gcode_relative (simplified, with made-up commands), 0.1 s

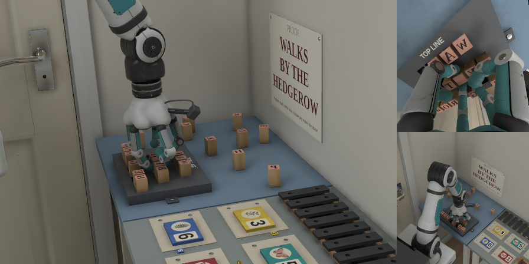R 465 95 38, 0 1 -100, -99 13 0, 16, tips 0 -24 146, 26 -9 108, 7 9 146, -7 9 146, -26 -8 108. Camera 107 -1126 559, 33 88 -34, 93 -37 -6

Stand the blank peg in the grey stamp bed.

G91 G1 X0.0 Y0.0 Z0.0 A0.0 B0.0 C0.0 S30.1
M100 (thumb) 0.0 -3.0 0.0
